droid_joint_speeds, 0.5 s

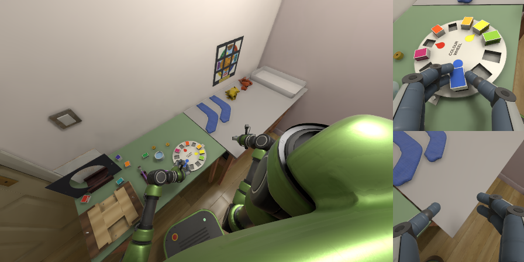R joints 54 -11 130 44 -94 61, 401 -499 942, 52 -48 -71, -51 -84 19, 60, tips 0 -39 145, 12 38 147, -12 38 147. L joints -32 -7 106 45 -76 40, 437 -113 832, 58 -53 -62, -79 -55 -26, 19, tips 0 18 145, 12 -16 145, -12 -19 146. Torso joints 612. Base. Camera 100 -34 1610, 55 -27 -79, -43 -90 0

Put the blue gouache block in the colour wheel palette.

[0.00, 0.00, 0.00, 0.00, 0.00, 0.00, 0.53, 0.000, 0.000, 0.000, 0.000, 0.000, 0.000, 0.000, 0.000, 0.000, -0.02, -0.01, -0.04, -0.02, 0.06, -0.01, 0.97, 0.000, 0.000, 0.000, 0.000, 0.000, 0.000, 0.000, 0.000, 0.000, 0.000, 0.000, 0.000, 0.000]
